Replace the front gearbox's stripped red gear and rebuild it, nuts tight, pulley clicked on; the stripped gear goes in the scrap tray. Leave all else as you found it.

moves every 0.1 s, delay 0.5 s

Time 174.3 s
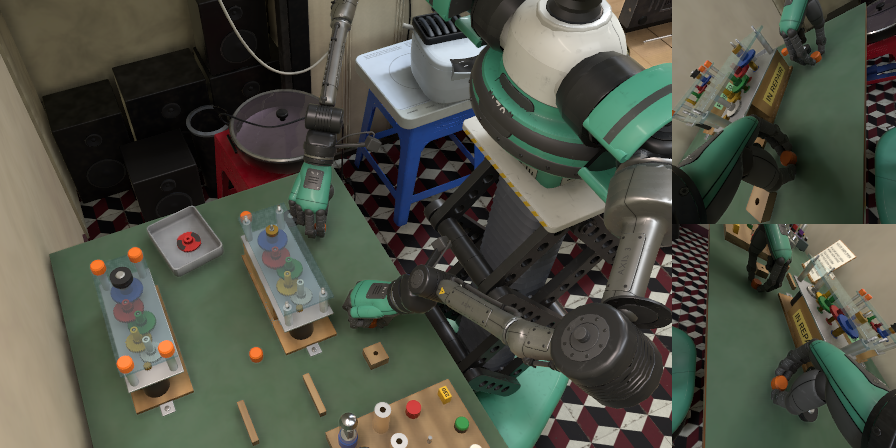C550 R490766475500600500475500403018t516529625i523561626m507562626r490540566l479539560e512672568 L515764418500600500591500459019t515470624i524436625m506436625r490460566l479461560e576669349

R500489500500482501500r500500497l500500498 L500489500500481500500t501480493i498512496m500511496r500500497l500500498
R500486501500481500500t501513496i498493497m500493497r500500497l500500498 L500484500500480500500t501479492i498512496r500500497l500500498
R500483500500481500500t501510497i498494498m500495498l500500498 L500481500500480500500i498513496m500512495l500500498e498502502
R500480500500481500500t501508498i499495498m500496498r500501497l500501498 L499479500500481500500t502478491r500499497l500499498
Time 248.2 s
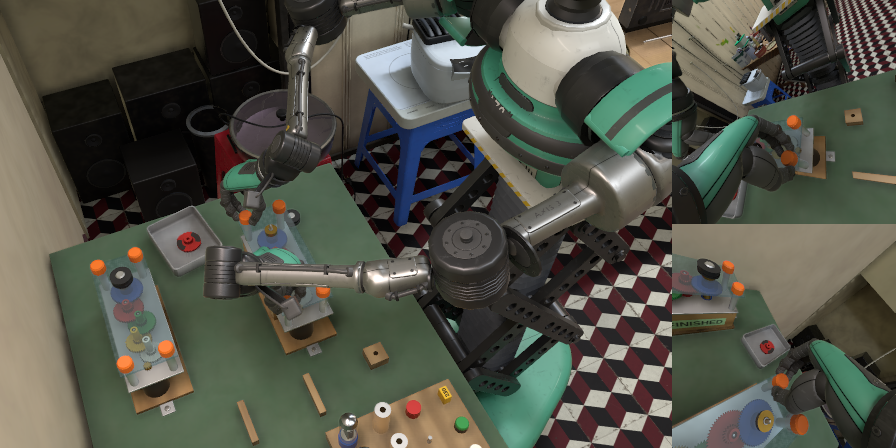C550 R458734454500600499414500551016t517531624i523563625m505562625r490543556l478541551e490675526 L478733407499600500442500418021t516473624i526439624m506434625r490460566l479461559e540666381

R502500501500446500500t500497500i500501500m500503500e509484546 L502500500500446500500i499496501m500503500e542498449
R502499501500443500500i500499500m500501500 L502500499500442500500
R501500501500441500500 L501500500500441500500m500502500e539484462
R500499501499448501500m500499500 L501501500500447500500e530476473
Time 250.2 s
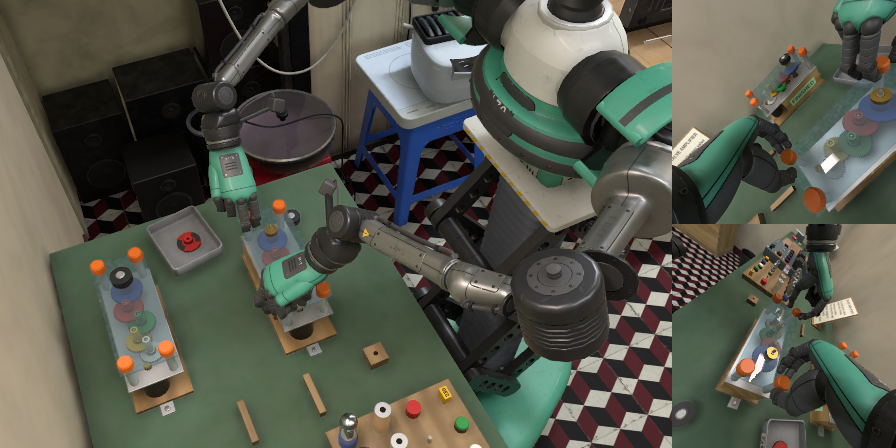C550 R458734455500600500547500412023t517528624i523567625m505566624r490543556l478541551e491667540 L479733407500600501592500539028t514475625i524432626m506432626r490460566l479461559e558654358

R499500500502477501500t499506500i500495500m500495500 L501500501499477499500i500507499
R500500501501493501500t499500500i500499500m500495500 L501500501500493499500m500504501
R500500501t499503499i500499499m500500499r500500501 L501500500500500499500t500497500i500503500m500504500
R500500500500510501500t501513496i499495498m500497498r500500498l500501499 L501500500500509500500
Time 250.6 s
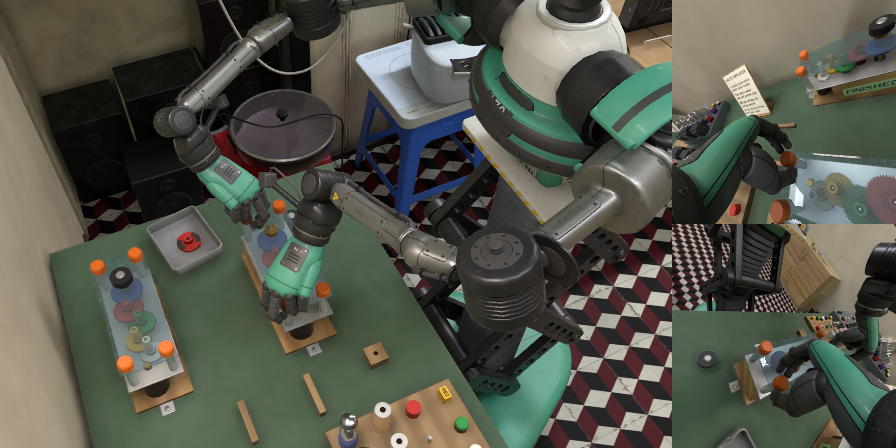C550 R458734454501600499596499472027t516526625i524568625m506568625r490541561l478540555e487668517 L478733407499600501536500593028t516474624i524432626m506432625r490460566l479461559e545661372

R500500500500530500500t502524492i498489497m500492496r500500497l501500497 L501500500500530500500t499497500i499500500m500501499e511488481
R501500501500548500500t504533486i498485495m500486494r500500497l501501497 L502500500500548500500t500493498i499504499m500505498
R502499502500556500500r500500497e507499559 L502501500500556500500t500480493i498510496m499511495r500500498l500500498e528482464
R502499502499557500500t505532486i498485495m499486494r500500497l501501498 L503501499500558500500t501470487i498516494m499515493r500500497
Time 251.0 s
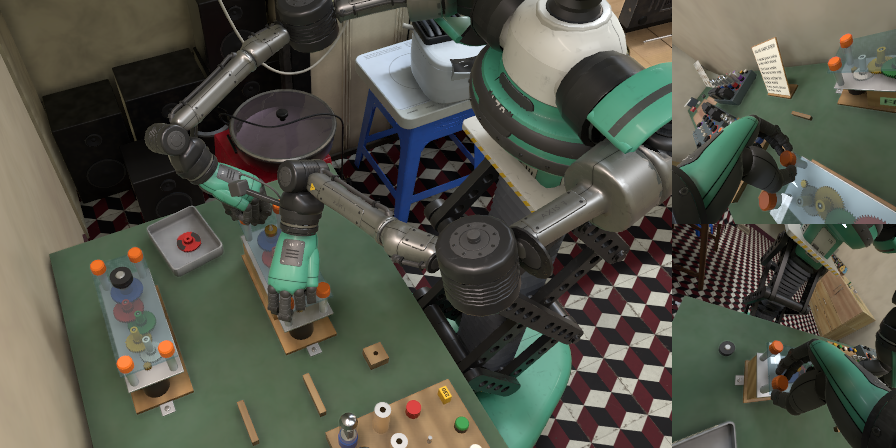C550 R458734454500600500600500491021t515527625i524565625m506563625r490540566l479539560e487667511 L478733407500600500517500599020t516472624i524438625m506436626r490460566l479461559e543663376

R503499502499556500500r500500497l500500498 L503500499500558500500t500472489r500500497l501500497e533485468
R503499501499553500500t505529488i498487495m499486494r500500497l500500498 L503500499500556500500t498473489m500513494r500500497
R503499501499549500500t505526490i498488496m500488495r500501497l500500498e513487538 L503500499501553500500t495476490m500512495r500500497l501500498e524486481
R503499501499544500500t505523491i498490496m500489495r500501497l500501498 L503501500501548499500t490479492i498515495m500509496r500500497l500500498
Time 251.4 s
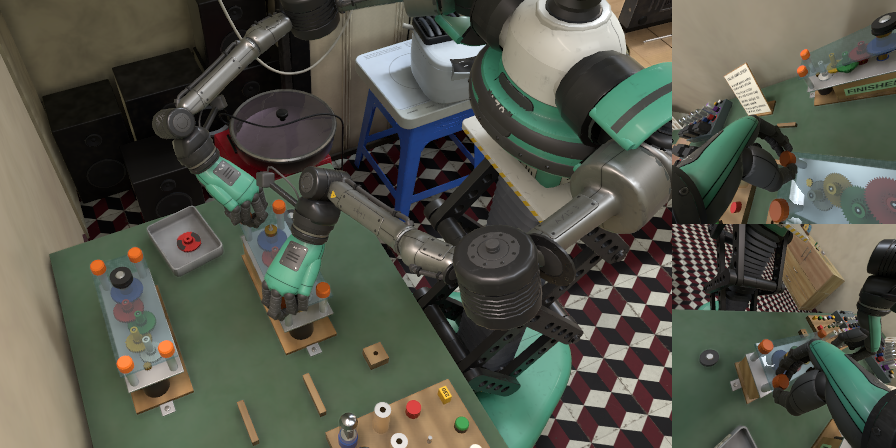C550 R457734454499600501579501439015t514531623i524561624m507562624r490540563l479540556e488667528 L478733407500600500567500574015t518469623i523439625m506439625r490460565l479461559e550658365

R503499501499537500500t505521493i498491497m499490496l500501498 L503501502501541499500t487483494i499516495m500506498r500500497l500500498
R503499501499532500500t505519494i499492498m499491497r500501498l500501498 L503501503501536499500t490486495i500516495r500499497l500500498e499479502
R503499501499530500500t505518494m500491496 L504501503501533500500t489490497i502515496m500502499l500499498
R503499501499529500500r500501499l500501499e505504507 L504500504501531500500t487493498i503515496m500501499r500499498l500499498e500505500
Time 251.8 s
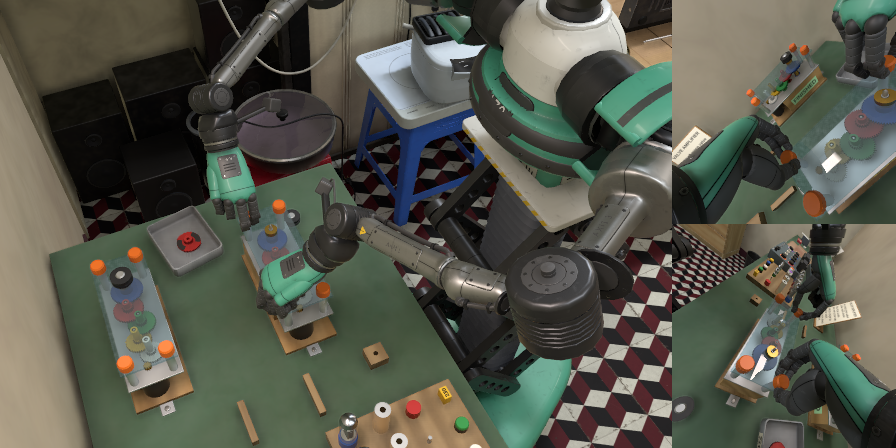C550 R457734455499600501517501401015t513532624i524561624m506562624r490540559l479540554e493664546 L479733406500600500600500505013t526467623i523435626m506442624r490460561l479461556e562652354

R503500501500529500500t504516495i498492497m500491496r500502499 L504500506501530499500t485494499e504529496
R504500501500534500500 L505500507501535498500i504514496m500499500r499499499l500499499e505545497
R504500500500540500500t504517495 L507499507502541498500t483491498i504515496m501500500l500499499
R503500501499547500500t505519494i498490497m499490496 L508500508502547498500t483490497i504516496r500498499l500499499
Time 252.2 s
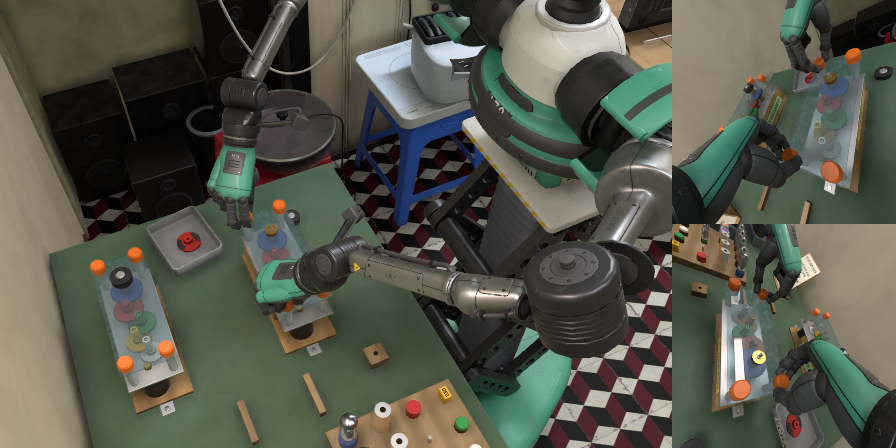C550 R457734455500600501469501405015t514532624i524562625m506563625r490541557l478541551e496661552 L478733405499600499590500456011t532464622i519431627m505445623r490460558l479460553e563645354

R503500501499552500500t506521492m499489495 L510500512502553497500t491489496m500501499
R503500501500556501500t506522492i499490496m500490496e487516464 L513500512502557496500t498493498i504518496m500502500e466517532
R503500501500558501500m500492496 L517500511502561496500t499498499i504515496m500500501e460510541
R503500501500559502500t507523492i498489496m500491496e487514450 L515501506501561498500t501500501i503509498e458506550
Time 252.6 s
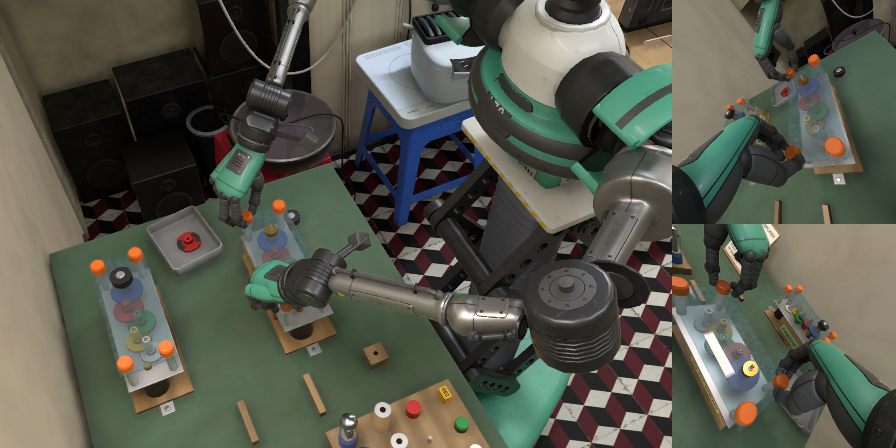C550 R457734455500600501429501430016t514531624i523562625m506563624r490543556l478542551e497664552 L476733403498600498563500423012t526465623i518430627m506445622r490459557l478459551e564658353

R502500500501557501500t504519494i498490497m500492497 L513502502500559497500t502499500i502508498e460503556
R502499499502539501500t500508498i499495499m500497499 L511501498499541497500t502497499i501503499
R502500499501517501500t498500500i500499500m500501500 L507502497i499500500
Rt498499500i500501500m500501500 Lt504494499i499500500m500498500
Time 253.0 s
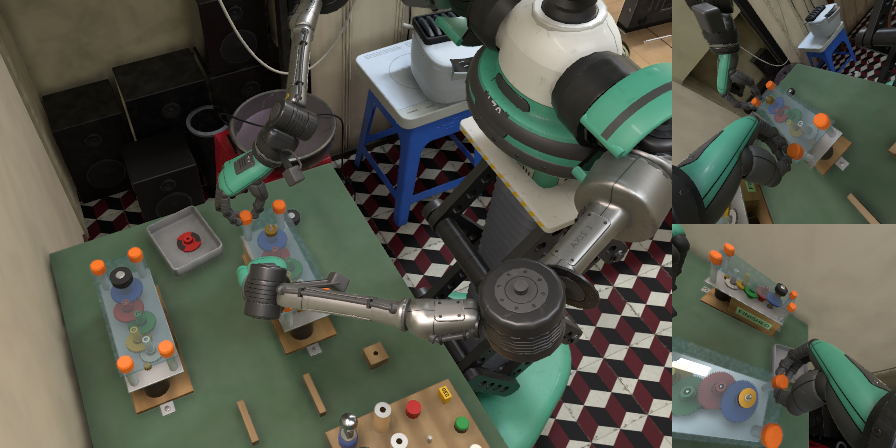C550 R457734455501600500400501499015t515532624i524562625m506561624r490543556l478542551e492670540 L475733406497600500495499400001t513459621i521438626m506447622r490457556l478458551e551665366

Rt499498500m500502500 Lt505495498i499500499m500498499
Rt499497500i500502500m500502500 L505502497500501499500t505497499i499499499m500498499
Rt499496500i500502500m500502500 Lt506499499i499497499m500495500
Lt507505501i501496499m501488501r500503503l500501501
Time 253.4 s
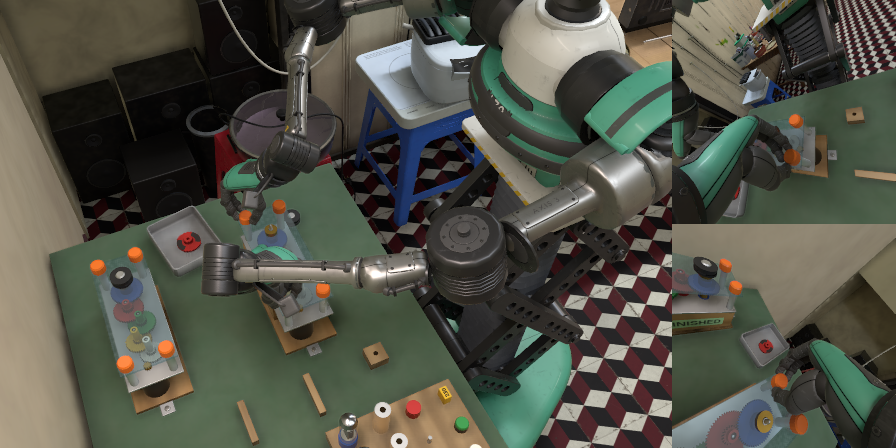C550 R458734455500600500414500551016t516531624i524563625m506561624r490543556l478542551e490674526 L477732408499600500443500418010t509465622i522436626m506446623r490457556l478458551e540665382

Rt499496500i500502500 Lt509509502m501486502r500502506l501502505
R501500500500497500500 L504500498500498499500t508509502i503497500m501486503l500502504
R501500500500482500500i500502499e500492515 L502500499500483499500t505508502m500496502r500500503l500501503
R500500500500464500500 L500500500500464500500t499502501m500501501r500500502l501502503
R501500501500451500500i500500499m500500499 L501500500500450500500t497499500i501501500m500503500r500500502l501501503
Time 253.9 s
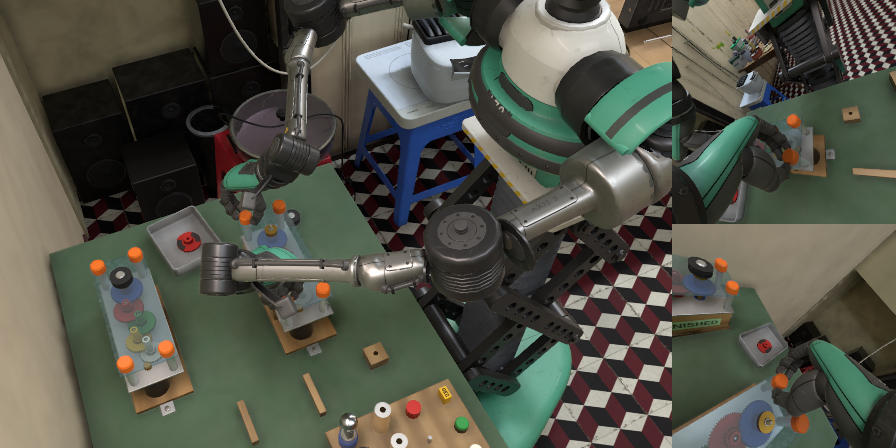C550 R458734454500600500414500552021t515529624i524565625m506564624r490543556l478542551e490675526 L477733407499600500442500419013t510466622i521433625m505443622r490457556l478458551e540665382

R502500501500445500500i500498500e511483546 L502500499500444500500m500503500e543495450
R502500501500442501500 L502501500500442500500r500500502
R501500500500442501500i500498501 L501501500500442500500t499499500i499501500r500500502l500500501e536480466
R501500500500451500500t499500500e509483525 L501501500501450500500
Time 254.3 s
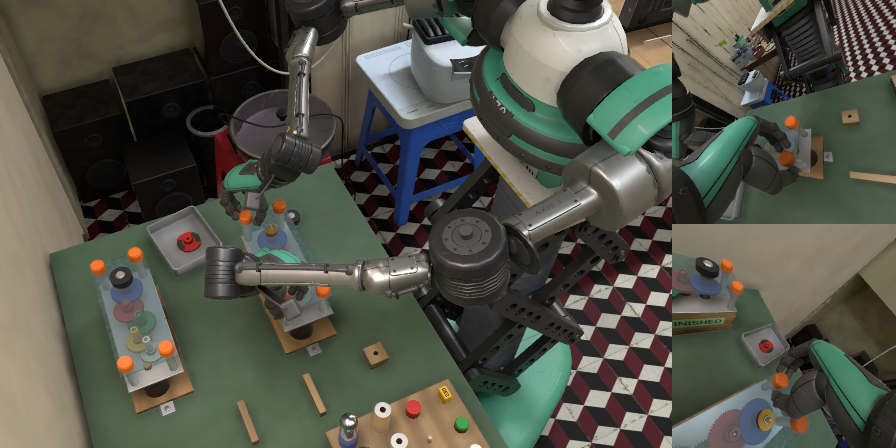C550 R458734454500600500407500537025t515526624i524567624m506565625r490543556l478542551e490672532 L478733406500600500455500411033t518477624i524430625m506429625r490460562l478461555e545666374

R500500501499461500500i500498500 L500501500501460501500i499500501l500499501
R500500500499467499500t500501500i499500500m500500501r500497510l501497509 L500501500500467501500i500500501m500499501e506472494
R500500500500469499500t501507499i499498499m500498499r500497508l501497507 L500501500500469500500
R500500500500470500500t502510498i499496499m500495499r500499503l501499502 L501501499500470499500r500500501e492468506
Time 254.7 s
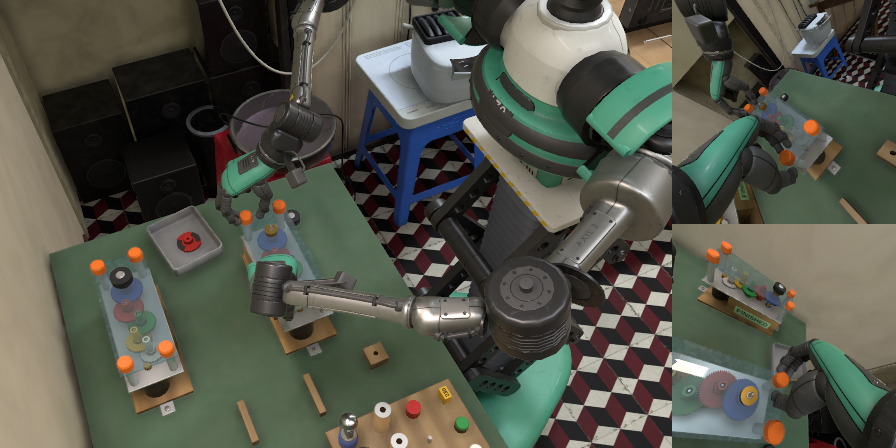C550 R458734455500600501408500461026t515526624i524567624m506567624r490543556l478542551e495665549 L479733406500600499531499405028t515475624i524432625m506433625r490460564l479462558e560662356

R500500500499471500500t501498501i500502501m500501501r500500502l500500502 L501502500499471499500
R499500500500472500500i501504501 L500502499499472500500i500498500
R499500501500472500500t499493502l500500502 L500502500499471500500
R499500500501466500500r500500502l500500501 L499502499499465500500
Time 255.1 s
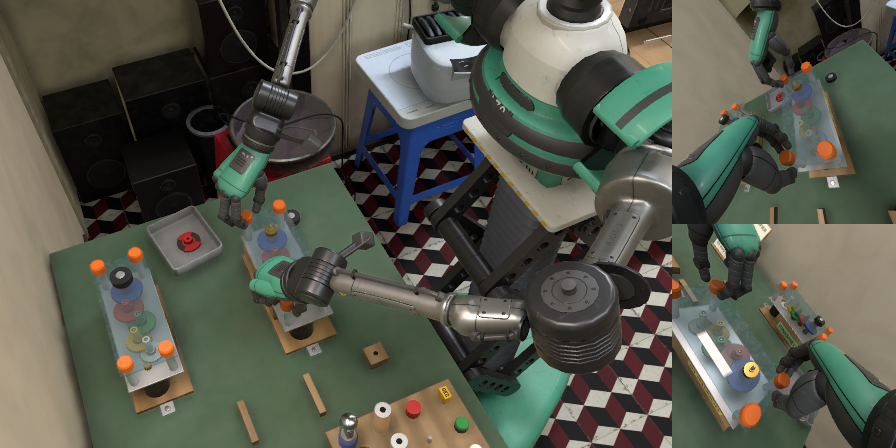C550 R458734455500600501443501418025t514526623i523566625m506568625r490541561l479540556e496661553 L479733407500600500577500436027t515475624i523433625m506432625r490460565l479461559e564651353

R500500499500459500500t500499500e493518480 L499501499499458500500
R500500499500453500500m501501500 L498501499499453500500e481513514
R499501500500447500500i500499500m501500500 L498501500499447500500t503499500
R498500499500443500500 L498501501499443499500e467514530
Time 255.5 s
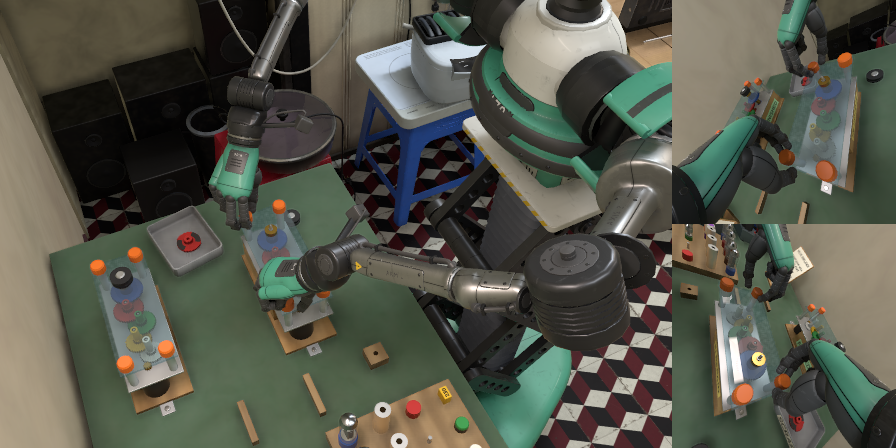C550 R458734455500600501480501402025t515527624i524568625m506568625r490540565l478539559e495661551 L479733407500600501596500472028t515475624i524433625m506432625r490460566l479461559e563647354

R499501499500441500500 L499501501499441499500
R499500499501443501500 L499501501499443499500i500501500e468516538
R499501499501447501500m499500500e494494444 L500501501499446499500
R499500499501459501500t500505500i500495500m499495500 L500500501499458499500t501496500i500505500m500506499
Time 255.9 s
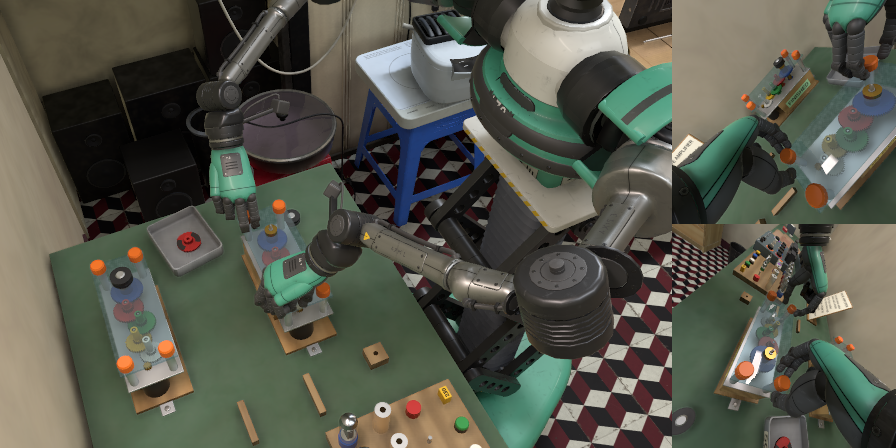C550 R458734455500600501539501408028t515525624i524569625m506568625r490540566l478539559e491667540 L479733407500600501595500531028t514475624i524431625m506432626r490460566l479461559e557653358

R499500500502479501500 L501500501499478499500t500496500i500505500
Rt500505500i500495500m500495500 Lt500496500i500506500m500506500
Rt500503499i499499499m500499499 L501501501499501500500t500496500
R500501500500509500500t501513496i499495498m500496497r500500498l501500498 L501501501500507500500t500497499i500503499m500501499
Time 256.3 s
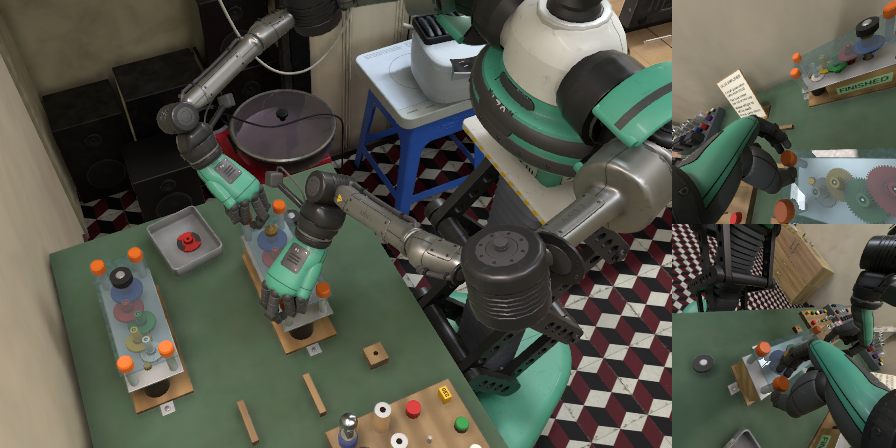C550 R458734454500600499594500465028t515525624i524568625m507568625r490540566l478539559e487667517 L478733407499600501543499590027t515474624i524432626m506432626r490460566l479461559e544659372

R500500500500527500500t502523492i498491497m500491496r500500497 L501501500500516499500t501485495i499508497m499507496r500500498l500500499
R501500501500543500500t503527489i498489496m500490495l501500497e502501545 L501501500500527499500t502475490i498514495m499513494r500500497l500500497
R501500502499552500500t505531487i498486495m499488495r500500497 L501500500500537500500t501475490l501500497e516486476
R502499502499556500500t510530487i498488495r500500497l501500498 L501500500500543500500t500475490i498514495m500512495r500500497
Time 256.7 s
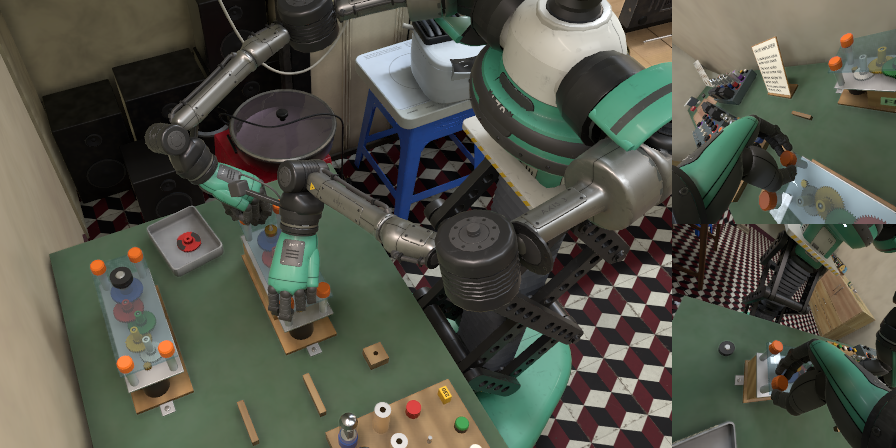C550 R458734454500600500600500491020t515528625i524563625m506563625r490540566l478539559e487666511 L478733407500600500516500599019t515471624i524437626m506438626r490460566l479461559e542661376

R502499502499557500500t514528488i498489496m499489495r500500497l500500498e513495557 L501500500500546500500t497476491r499500497l501499498
R502499501499555500500t513527490i498487496m500487495r500500497l500500498 L501500500500546500500t493477492i498513495m500509496l500500498
R503499502499551500500t512525491i498487496m500488495l500500498 L501500501501545501500t489479492m501506497r500500497l500500498e525487476
R504499502499546499500t511523492i498488496m500489496r500501497l500501498 L501500501501544500500t485483493i498511496m501504498l500500498
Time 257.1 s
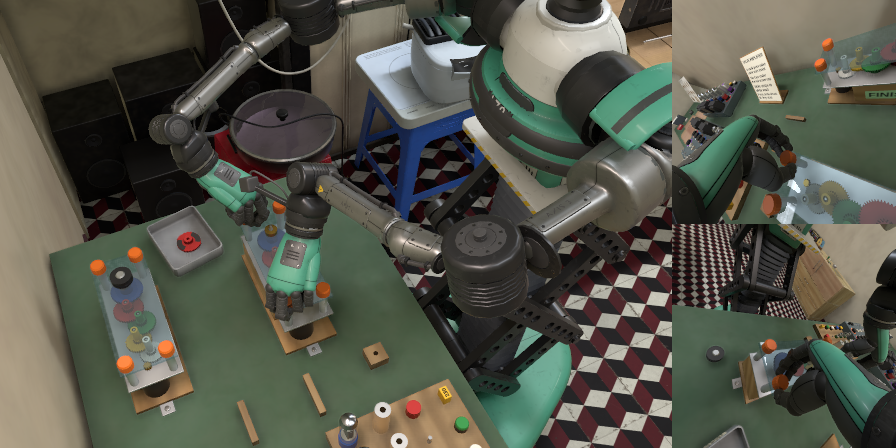C550 R457734454500600501588501452015t509531623i523561624m507561624r490540563l479539557e488667526 L479733407500600500543500590014t518468623i524439625m505440624r491460564l479461557e546658370

R504500502499542499500t511520494i498490497m500491497l500501498 L501500502500542500500t482487495i498510497m501502499r500499497l500499498
R504500501500540500500t511516495i498491497m500493497 L501500502500540500500t482489496i499510497m501501499l500499498
R505500501500538500500t510513496i499492498m500494497r499501499l500501499 L502500503501537500500m501499500r500499498e508487495
R506500501499537499500t508510497i499493498m500495498r499501499 L502501503501535500500t484490497m501497501r500499498l500499499
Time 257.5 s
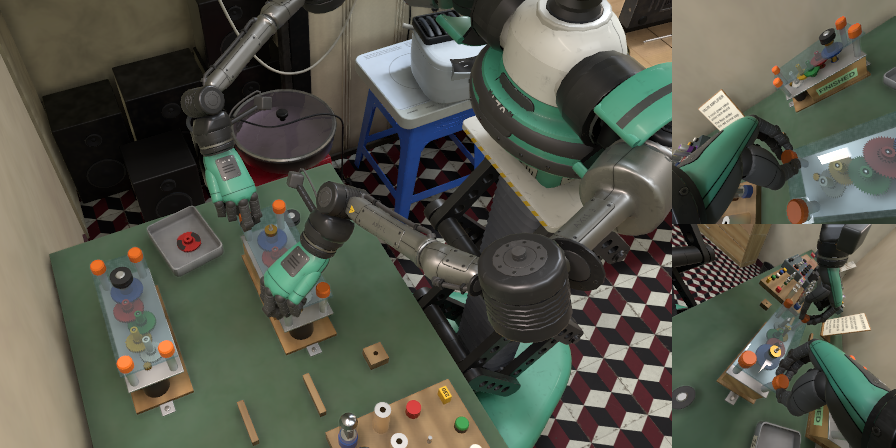C550 R457734454499600501529501404013t511532623i524561625m506561624r491540560l479539554e493664546 L479733406500600500588500547011t526466623i524437625m505443624r490460561l479460555e556653359

R506500501499538499500l500501499 L502501504501532499500t491488496i500515496m500500499l500499499
R505500500499541500500t507511497i498491498m499494498r500501499l500501499 L503501505501530499500t490487496i501517496m500500499r499499499
R505500499500544500500t506512497i498489497m499493497 L503500506501529500500r499499499e499508500
R505500499500546500500t505514496m500493497r500501499 L504500506501529499500t486487496i502518495e504525496
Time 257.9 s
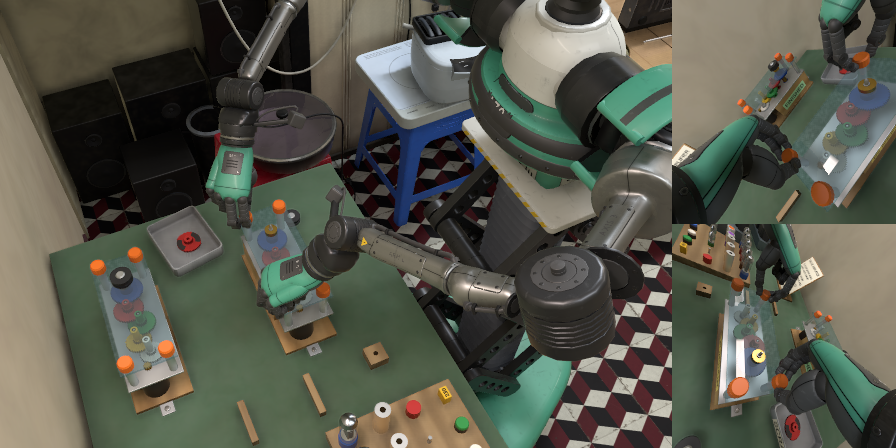C550 R457734455499600501470501405015t514532624i523563625m506561625r491541557l479540552e496661552 L479733406500600499600500492012t526466623i522433626m505445623r490459558l478459552e563648354

R504500499500546500500 L505500506502527498500e505530496
R504500498500545501500t504512496i498488496m500495498e490518468 L506500507502524498500t483489497r500499500e501525499
R503500499500532501500 L507500508502517498500i505517496
R503500499i498489497
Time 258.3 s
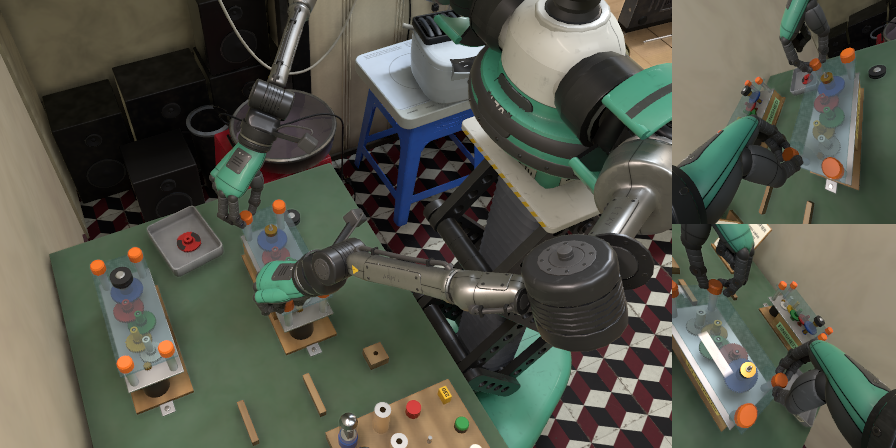C550 R457734455500600500424500435015t516532624i524564626m506561625r490542556l478542551e496664551 L478733405499600499588500453010t533464622i519431627m505447621r490458556l478458551e562645354

hold
R503500500499501500500t506514496 Lt484490497m500499501
hold
hold
